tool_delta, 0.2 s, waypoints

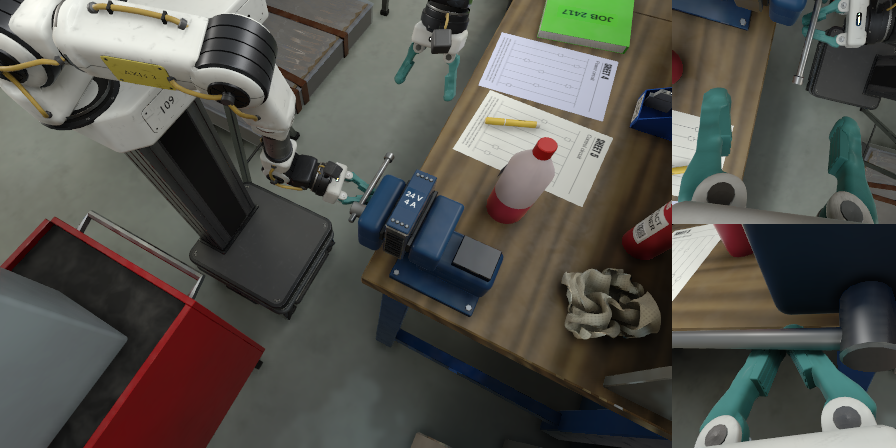R 26 709 409, 92 32 -24, -25 0 -97, 0. L 117 493 495, -19 93 -32, -87 0 49, 72. Camera 762, -6 90 44, 100 6 0

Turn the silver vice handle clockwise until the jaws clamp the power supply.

R551504484500501500500 L500500500501500499500
